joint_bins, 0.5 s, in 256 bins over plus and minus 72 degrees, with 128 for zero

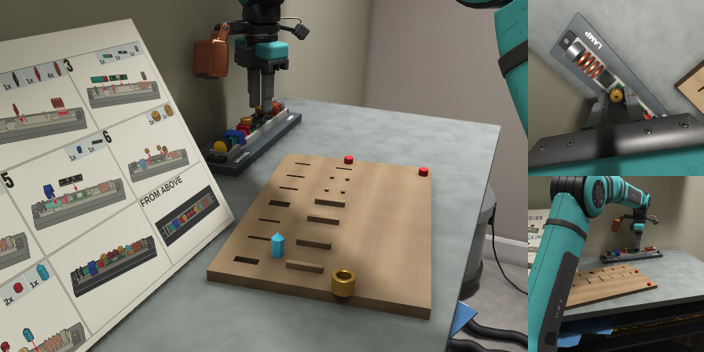R joints 25 31 72 0 78 -102, 868 -376 70, 0 0 -100, -97 23 0, 29. Camera 218 395 358, 58 -71 -40, -77 -64 1

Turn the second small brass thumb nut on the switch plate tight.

128 128 128 128 128 100 61
